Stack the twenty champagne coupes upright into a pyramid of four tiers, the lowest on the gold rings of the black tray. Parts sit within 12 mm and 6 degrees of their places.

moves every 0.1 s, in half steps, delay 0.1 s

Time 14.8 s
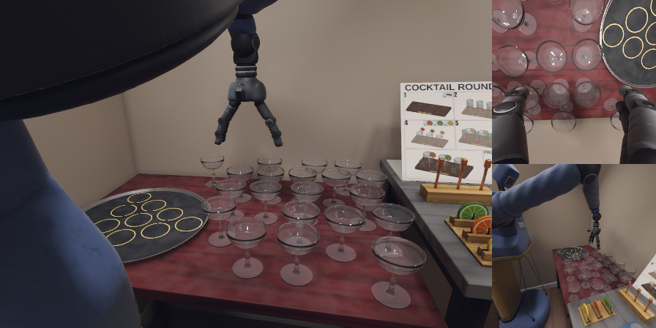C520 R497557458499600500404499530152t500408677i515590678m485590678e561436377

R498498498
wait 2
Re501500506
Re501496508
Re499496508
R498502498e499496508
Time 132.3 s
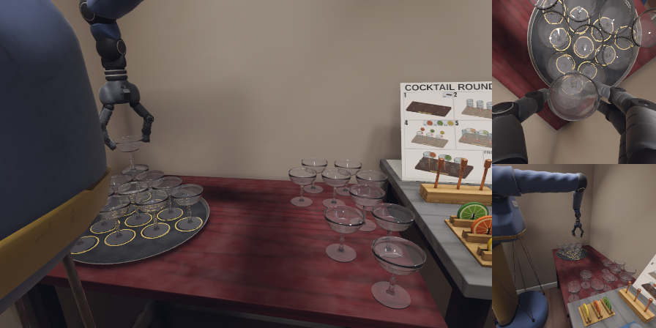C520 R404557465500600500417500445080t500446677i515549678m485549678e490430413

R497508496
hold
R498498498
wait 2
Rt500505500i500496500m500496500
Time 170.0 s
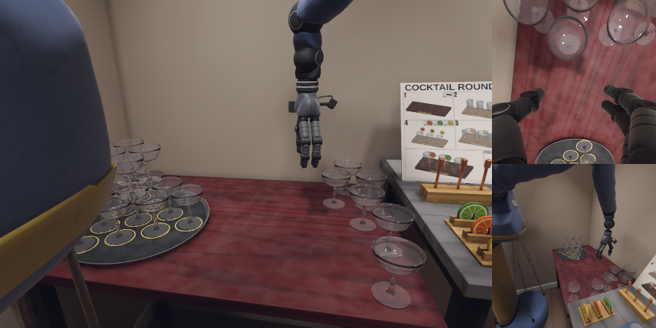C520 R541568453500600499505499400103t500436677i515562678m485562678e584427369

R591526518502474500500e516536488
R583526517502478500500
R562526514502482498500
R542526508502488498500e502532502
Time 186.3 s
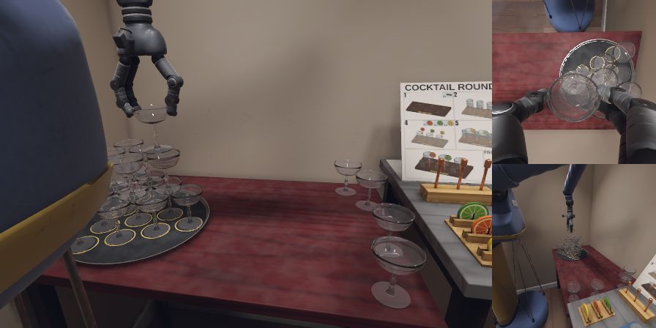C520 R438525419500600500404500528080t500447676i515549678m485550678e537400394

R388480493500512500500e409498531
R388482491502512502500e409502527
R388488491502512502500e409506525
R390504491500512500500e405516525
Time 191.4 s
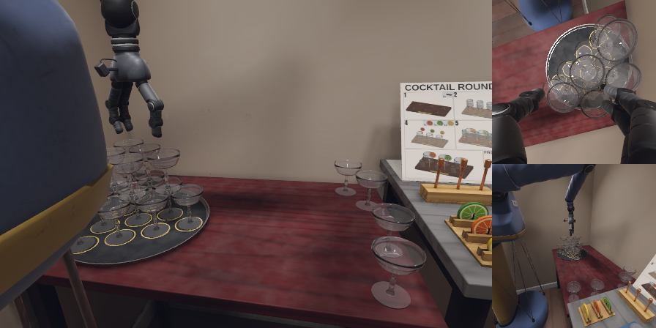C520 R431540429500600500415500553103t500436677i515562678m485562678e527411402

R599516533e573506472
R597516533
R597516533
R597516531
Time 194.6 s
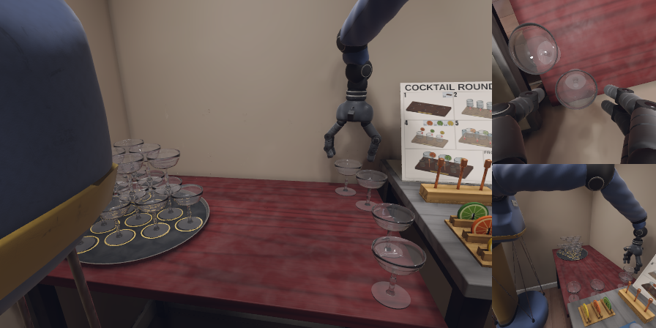C520 R581578479500600500414499551103t500436677i515562678m485562678e577444378

R494518501t500507500i500494500
R492534503t500506500m500495500
R492538503t500502500i500494500m500495500
R496532501i500494500m500495500
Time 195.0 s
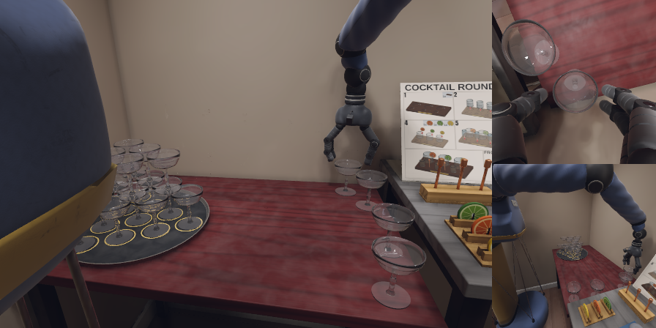C520 R581583479500600500414500551093t500442677i515558678m485558678e575447379

R497516496m500495500
Rt500502500i500495500m500495500
Rt500503500i500495500m500495500
Rt500504500i500500501m500495500
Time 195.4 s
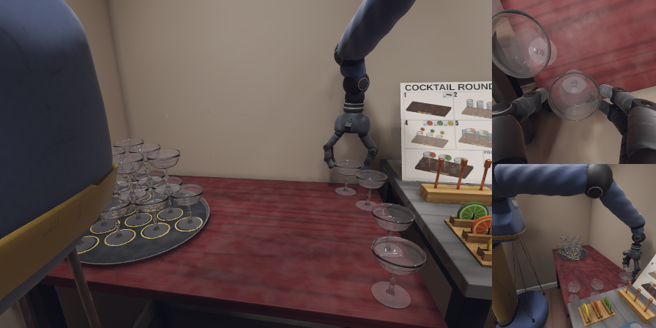C520 R581587480500600500414500551088t500442677i515552678m485553678e574450380

Rt500505500i500501500m500495500
Rt500499500m500499500
R498496498t500503500i500496500m500497500
Rt500507500i500493500m500494500
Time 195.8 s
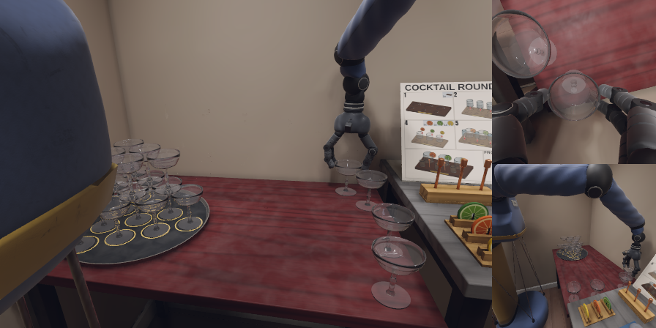C520 R581587480500600500414500551083t500445677i515551678m485550678e574450380

Rt500511499i500490499m500492499
Ri500492499m500492499
Rt500511499i500491499m500491499
R498492498
R498474498
R495452497
R487430496
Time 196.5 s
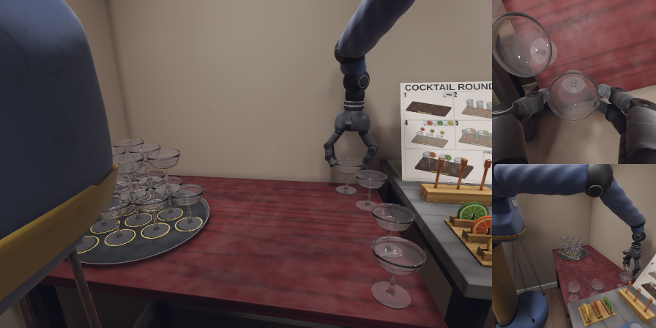C520 R581585480500600501414500551080t500447676i515549678m485549678e575449380

R473416494
R448416489
R425426486
R409440484e489468508
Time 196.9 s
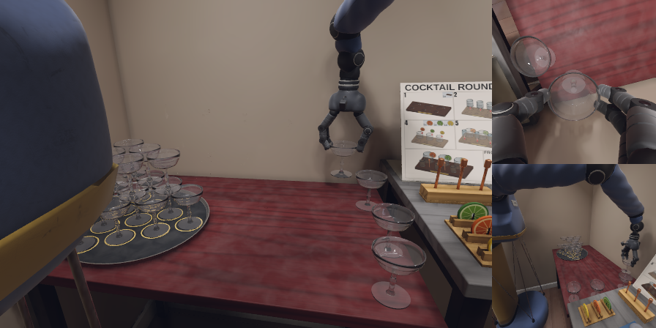C520 R573568478500600501414499551080t500447676i515549678m485549678e579439376

R403452481498500500500e487476510
R398462480e486484512
R397466482e482486515
R395468482e476488519
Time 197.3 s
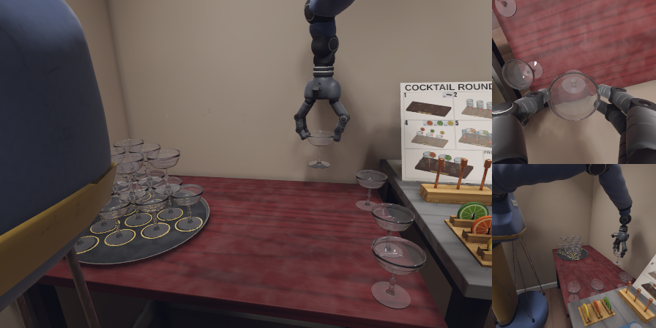C520 R552559475501600501414500551080t500447676i515549678m485549678e578432376

R394468480
R396468480
R396468480
R397468482498500500500e465488527
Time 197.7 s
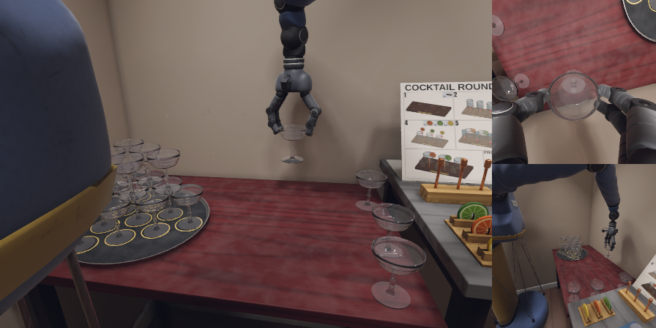C520 R529552471500600501414500551080t500447676i515549678m485549678e575428378

R395466482e463486527
R394468480e463492527
R396470480e455474528
R397468482e448460529
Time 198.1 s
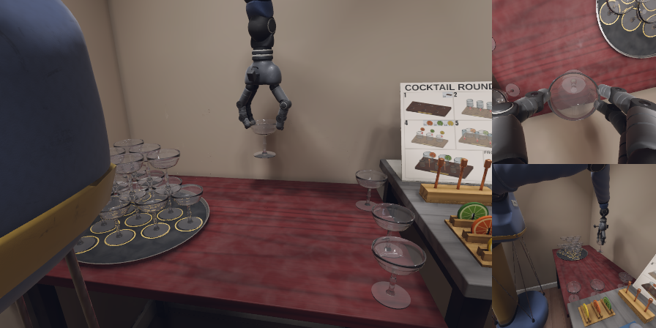C520 R506546467501600500414500551080t500447676i515549678m485549678e568425383

R397466482e446468530
R396468480e450484529
R397466482e450490529
R397470482e448494529
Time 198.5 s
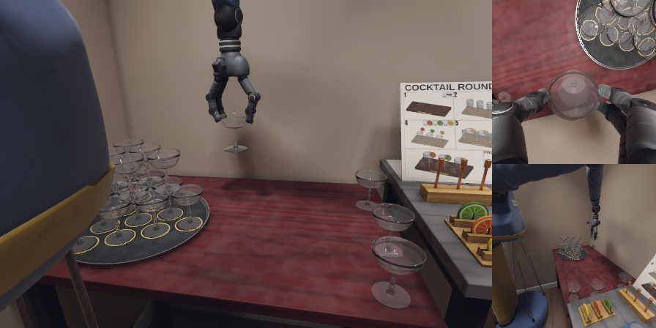C520 R484540464500600500414500551080t500447676i515549678m485549678e556417390

R397470482e441486528
R394468480e429460526
R394466480e427458524
R396466480e431476524
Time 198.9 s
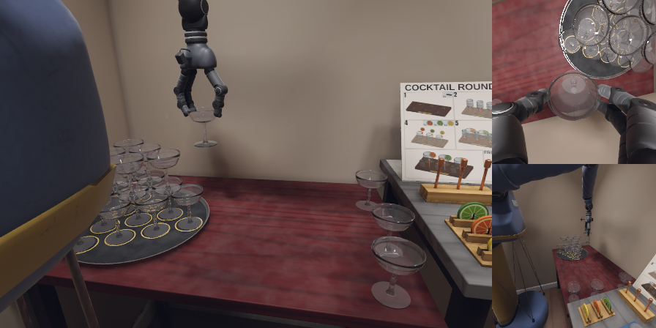C520 R461533460500600500414500550080t500447676i515549678m485549678e543411396

R396470480e435490523
R399468482e431494524
R397468482e428492522
R395470482e419472515
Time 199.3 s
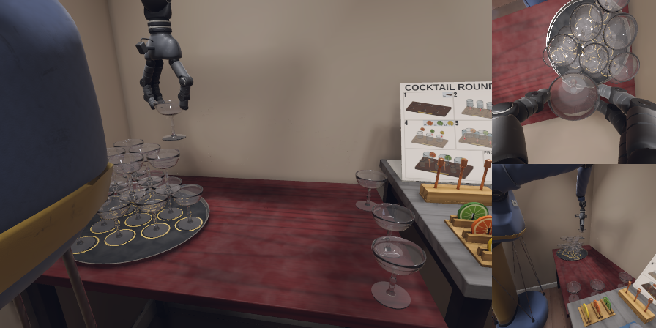C520 R439527456500600500414500551080t500447676i515549678m485549678e527406401

R395472482e411460510
R399478482e417478511
R409490482e429500514
R432508487e445514514
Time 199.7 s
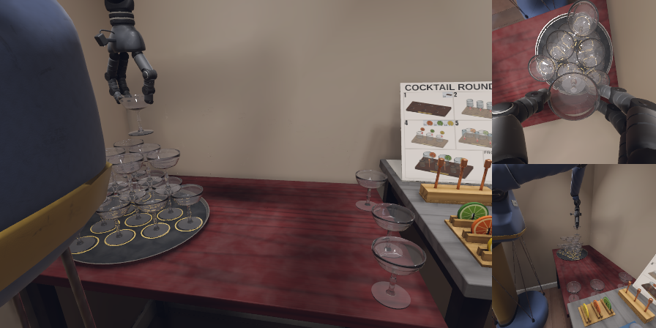C520 R417523453500600500414500550080t500447676i515549678m485549678e509399403

R454518490
R477514493
hold
hold
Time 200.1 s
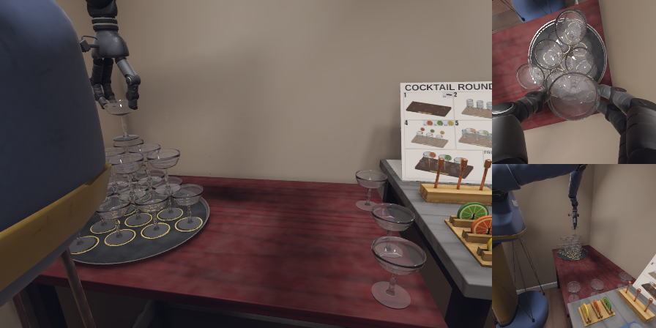C520 R408526451500600500414500551080t500447676i515549678m485549678e500402406

hold
R496510501
R493524505
R494528503
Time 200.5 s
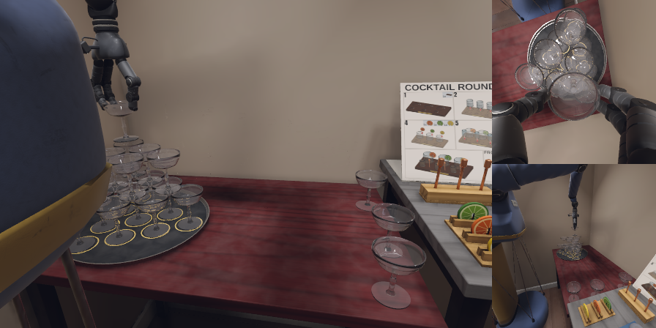C520 R408527451500600500414500550080t500447676i515549678m485549678e500403406

R498524500502500500500
R500516498
R499508496
R497502496
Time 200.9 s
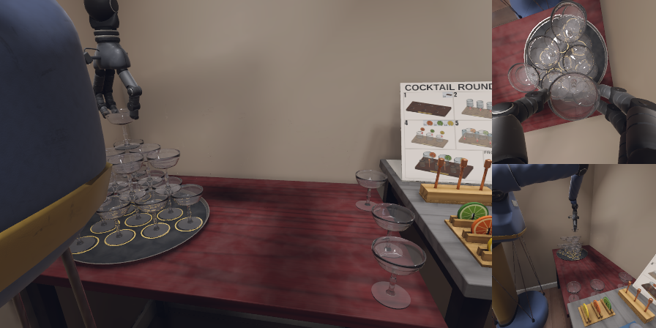C520 R408533452500600500414500550080t500447676i515549678m485549678e499407407

hold
hold
R498500500t500505500i500496500m500495500
Rt500501500i500500501m500500501
Rt500498500i500502500m500502500
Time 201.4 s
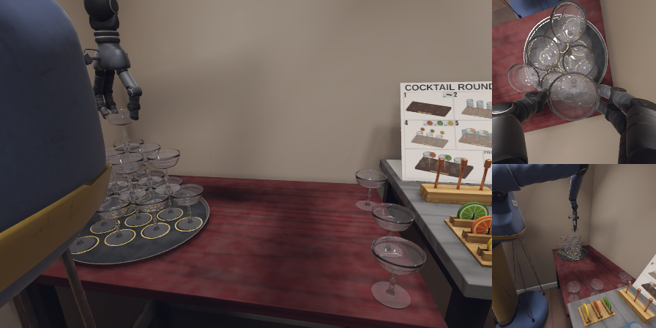C520 R408533452500600501414500550080t500447676i515549678m485549678e500407407

Rt500497500i500503500m500503500
Rt500496500i500504500m500504500
Rt500492500i500508500m500509500
Rt500492500i500510500m500511500
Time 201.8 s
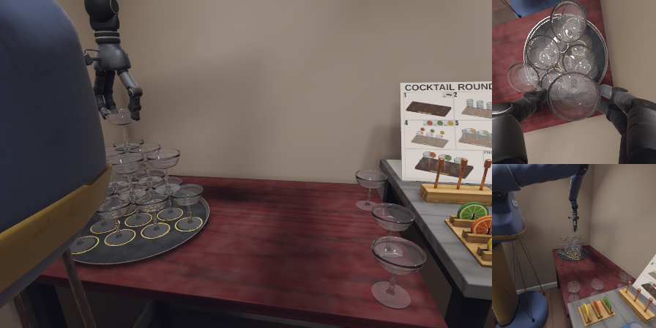C520 R408533452500600501414500550087t500443677i515553678m485552678e499407407

hold
hold
hold
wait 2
R497486496
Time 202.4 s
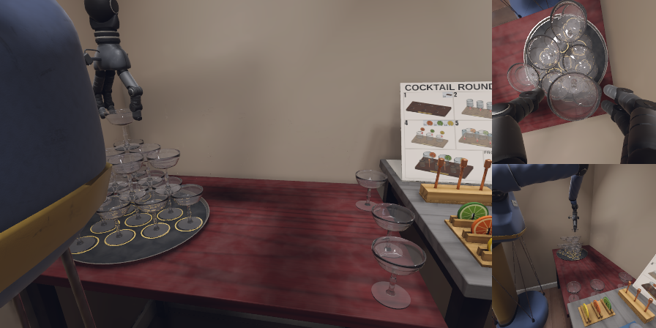C520 R408533452500600501414500550104t500436677i515562678m485562678e499407407

R497464496
R501440496500502500500e505466489
R509424491500504500500e512454484
R531430478498506500500e536458481
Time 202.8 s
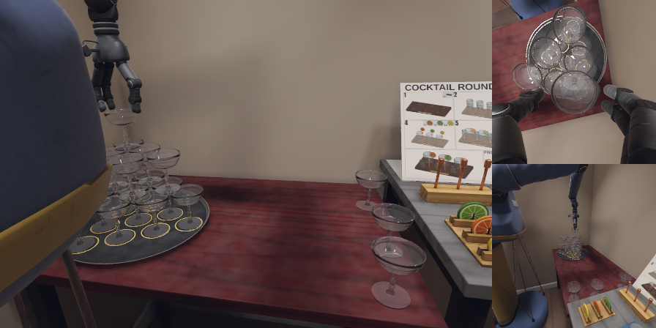C520 R408526452500600501414500551104t500436677i515562678m485562678e501403406

R561450461498506500500
R584478450500508500500
R592504447500508500500
R590520447498506498500e588510478
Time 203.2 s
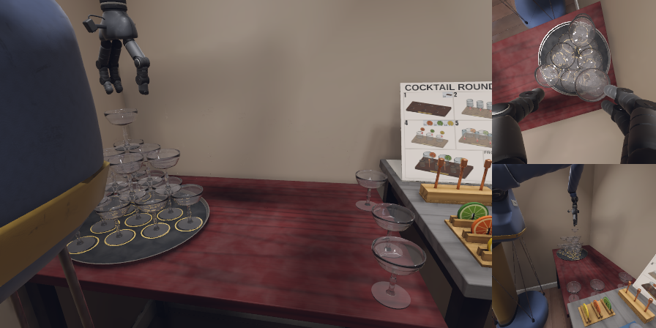C520 R421515445500600501417499555104t500436677i515562678m485562678e515395400

R588528448498506498500e584512476
R584530448498508498500e585518474
R586532448498508498500e587522472
R588532448498508498500e586522468
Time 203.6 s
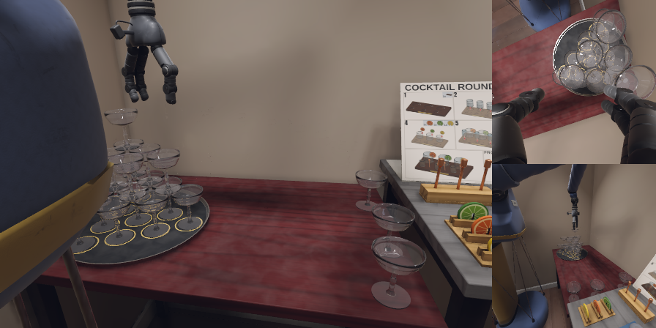C520 R441521433500600501420499560104t500436677i515562678m485562678e535397395

R588532448500508500500e586522464
R586532448500506500500e585524460
R586530448498506498500e583526458
R586530450498508498500e581524455
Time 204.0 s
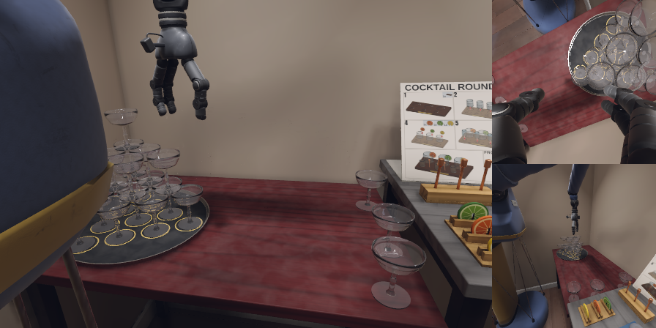C520 R461529422499600501423499564104t500436677i515562678m485562678e554402386

R586530450500508498500e584524448
R586530448500508500500e583528442
R586530448498508500500e580528438
R588530448498508498500e578528437
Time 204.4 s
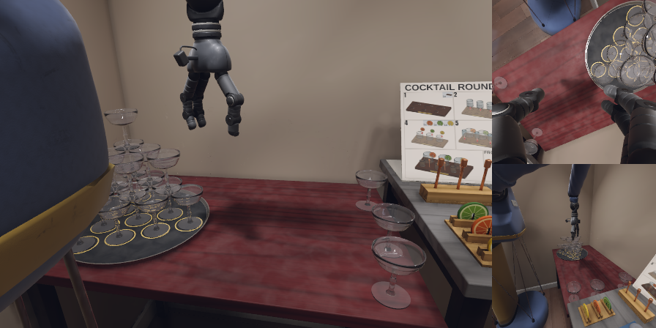C520 R480536411500600501427499568104t500436677i515562678m485562678e572407375

R588532448500506498500e574530433
R586532448500506498500e577534427
R586530448500508498500e576536421
R586530450500508500500e571528413
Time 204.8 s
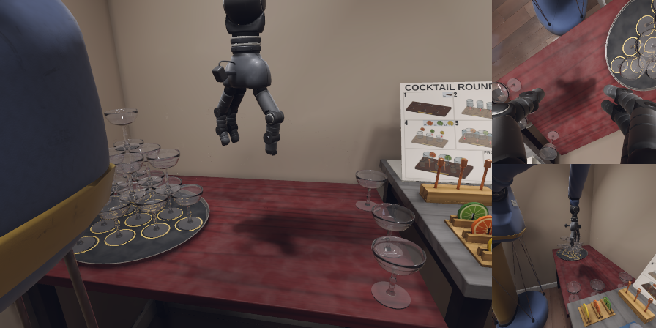C520 R500543399500600500431500572104t500436677i515562678m485562678e589413359

R586530448500508500500
R588530448500508498500
R588530448500506498500
R586530448500506498500e555536400
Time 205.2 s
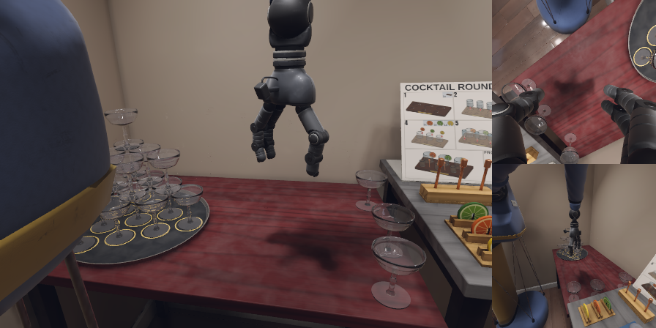C520 R520551388499600500435499576104t500436677i515562678m485562678e604420339

R586530448500508498500e552532394
R586530448500508498500e549536388
R586532450500508500500e542542383
R584534450500508500500e536554382
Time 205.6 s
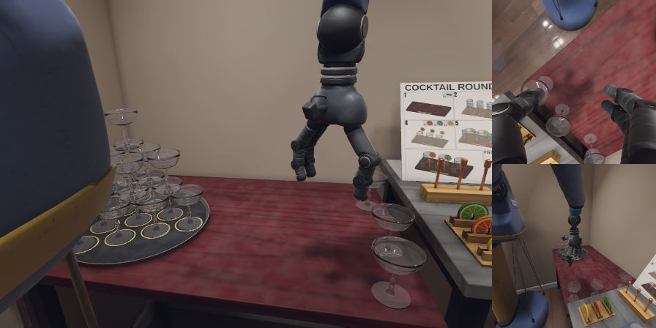C520 R539558377500600500440500580104t500436677i515562678m485562678e616428316

R584538450500506498500e532562381
R580544453500506498500e522550396
R569550458500508498500
R550550469500508498500
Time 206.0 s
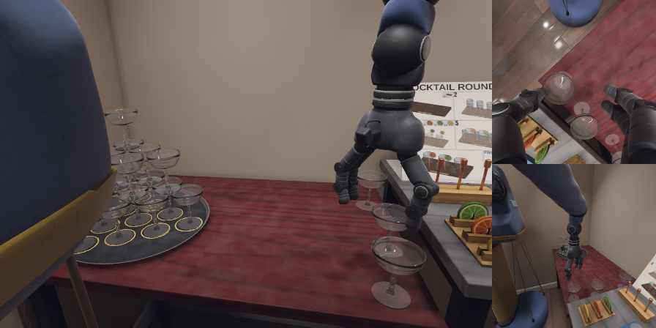C520 R558567366499600500444499583104t500436677i515562678m485562678e622439291

R530550480e505532465
R515536490502502498500e503526481
Re502514488
R498498500
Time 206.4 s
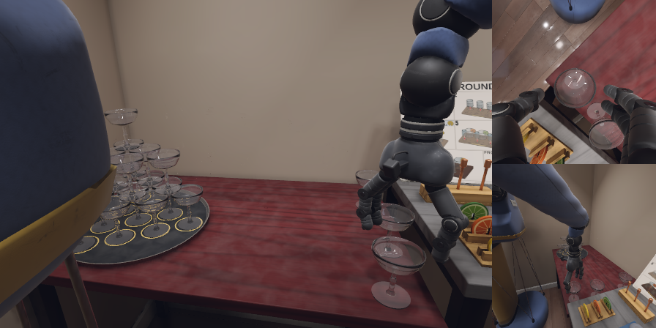C520 R566578361500600500447500585104t500436677i515562678m485562678e623445284

hold
hold
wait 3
R496496499
hold
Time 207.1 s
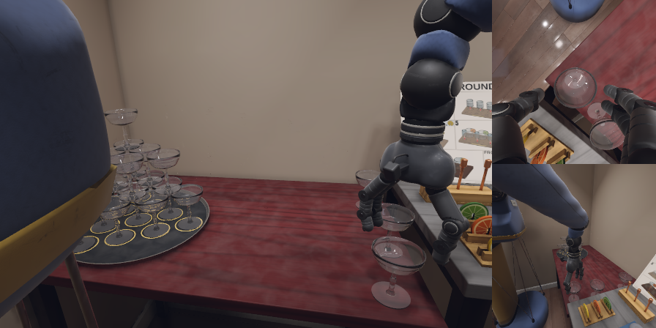C520 R567578362500600500447500585104t500436677i515562678m485562678e623445283

hold
hold
R494516499t500508500i500495500m500495500
R492534497
R494538497m500495500
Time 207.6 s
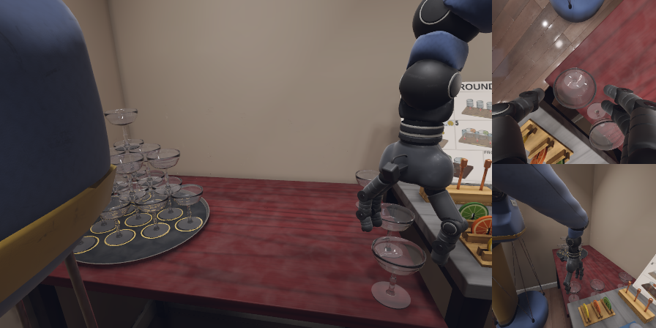C520 R566579362500600500447500585102t500437677i515562678m485562678e623445284

R498530498t500502500i500495500m500495500
R500516498500500500500i500495500m500495500e499520494
Ri500495500m500495500
Rt500502500i500495500m500495500
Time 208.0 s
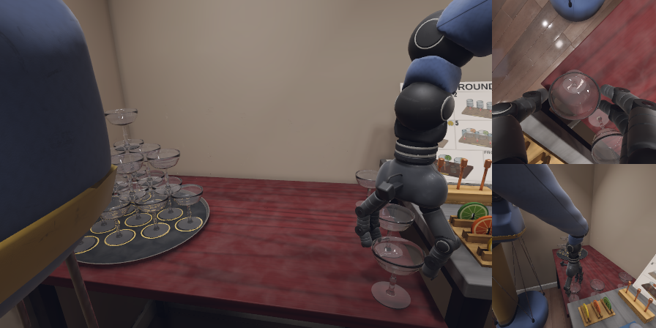C520 R566587362500600500447500585090t500443677i515555678m485555678e623448287

Rt500503500i500495500m500495500
Rt500505500i500495500m500495500
Rt500505500i500495500m500495500
R498498498t500502500i500499500m500499500
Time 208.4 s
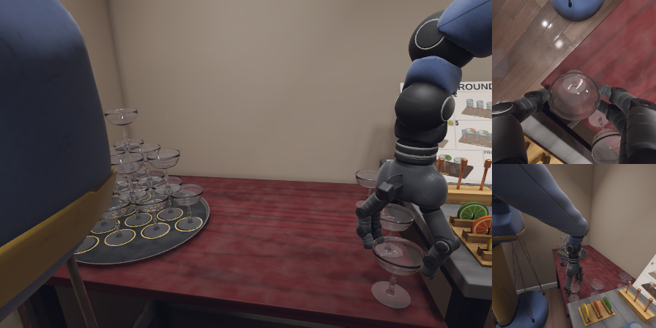C520 R566586362500600500447500585082t500446677i515551678m485550678e623449286

Rt500505500i500496500m500496500
Rt500509499i500493499m500493499
R498494498t500510499i500492499m500492499
R498476498t500511499i500491499m500491499
R494454499i500491499m500491499
R482434504500498500500
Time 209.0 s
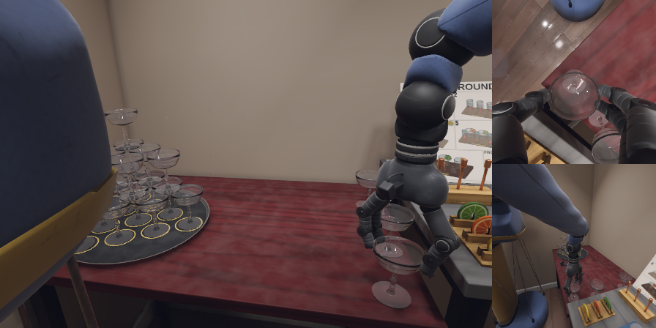C520 R566585361500600500447500585080t500447676i515550678m485550678e623449285

R469422510500494500500
R442430522500492500500
R418444534498492498500e489474584
R405454539498492498500e484470605
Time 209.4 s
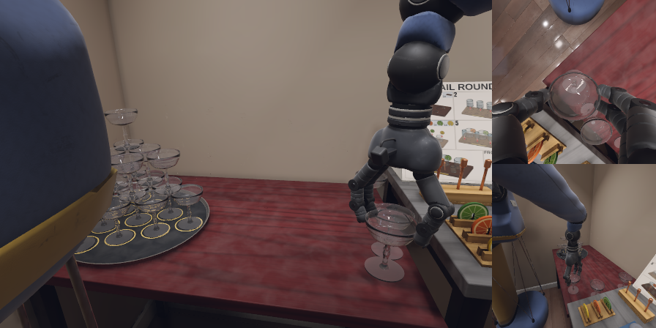C520 R559571364500600501444499583080t500447676i515550678m485549678e623445287

R401460540500492500500e475466610
R400462536500492500500e472470607
R402460536500492500500e466474606
R402462536498494502500e462476602
